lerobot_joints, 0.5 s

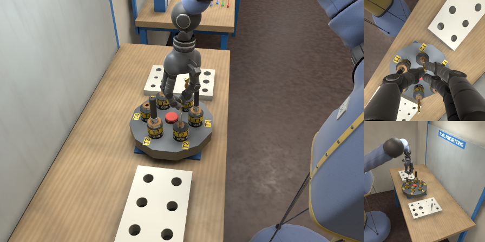R joints 127 27 -108 123 -67 24 142, 605 -19 227, 4 8 -100, 70 71 8, 0, tips 0 -10 177, 15 11 178, -15 6 177. Torso joints 614. Base. Camera 360 629 805, 25 -67 -70, -94 -34 0
{"j1.pos": 127.0, "j2.pos": 26.8, "j3.pos": -108.2, "j4.pos": 123.3, "j5.pos": -66.9, "j6.pos": 23.7, "j7.pos": 142.4, "grip.pos": 0, "thumb_x.pos": 0.0, "thumb_y.pos": -9.5, "thumb_z.pos": 176.5, "index_x.pos": 15.2, "index_y.pos": 11.4, "index_z.pos": 178.5, "middle_x.pos": -15.2, "middle_y.pos": 6.0, "middle_z.pos": 176.9, "t1.pos": 614.3, "forward.pos": 0.0, "left.pos": 0.0, "turn_left.pos": 0.0}

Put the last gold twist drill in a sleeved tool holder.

{"j1.pos": 125.8, "j2.pos": 26.6, "j3.pos": -108.6, "j4.pos": 123.5, "j5.pos": -66.6, "j6.pos": 22.2, "j7.pos": 142.5, "grip.pos": 0, "thumb_x.pos": 0.0, "thumb_y.pos": -5.9, "thumb_z.pos": 175.2, "index_x.pos": 15.2, "index_y.pos": 4.5, "index_z.pos": 176.5, "middle_x.pos": -15.2, "middle_y.pos": 5.1, "middle_z.pos": 176.3, "t1.pos": 614.2, "forward.pos": 0.0, "left.pos": 0.0, "turn_left.pos": 0.0}
